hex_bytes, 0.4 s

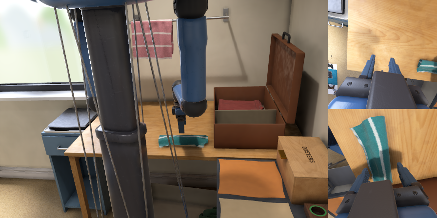R 48 664 1343, 2 100 5, 16 -6 99, 82. L -352 534 1468, 4 98 20, 99 -1 -17, 41. Base. Camera 1516, -3 38 92, 100 8 0

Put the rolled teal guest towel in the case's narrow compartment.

80E80188C82E8088002098008008008008008008FB800800800
